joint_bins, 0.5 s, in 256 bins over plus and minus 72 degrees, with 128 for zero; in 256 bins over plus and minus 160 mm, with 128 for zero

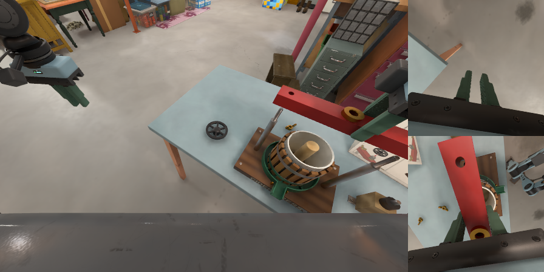R joints 145 70 -88 127 112 -104 5, 373 -312 1028, 0 0 -100, -82 58 0, 39. L joints -30 122 64 99 104 -88 32, 514 364 962, 0 1 -100, 7 100 1, 18. Torso joints 361. Base. Head 0 56. Camera 201 0 1250, 56 0 -83, 0 -100 0

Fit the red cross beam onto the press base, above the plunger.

126 129 128 129 126 129 128 0 128 128 128 128 128 128 128 42 128 128 128 128 128 128
